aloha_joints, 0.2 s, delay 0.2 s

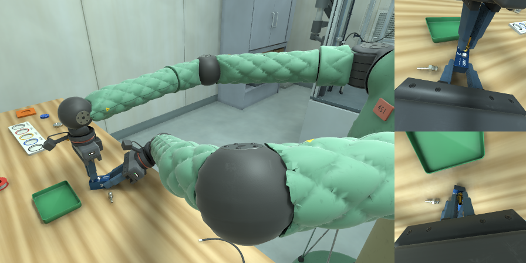R joints 84 23 -87 67 -96 88 7, 978 -97 869, 0 0 -100, 60 -80 0, 13. L joints 93 11 -116 89 -151 74 111, 932 -99 839, 86 12 -50, 14 -99 0, 30. Torso joints 609. Camera 693 525 1368, -6 -87 -50, -100 6 1
[1.617, 0.185, -2.027, 1.559, -2.641, 1.289, 1.933, 0.27, 1.466, 0.394, -1.519, 1.164, -1.672, 1.536, 0.119, 0.12, 0.609]

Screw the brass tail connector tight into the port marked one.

[1.616, 0.184, -2.029, 1.556, -2.645, 1.291, 1.933, 0.18, 1.462, 0.394, -1.516, 1.164, -1.675, 1.539, 1.019, 0.00, 0.610]
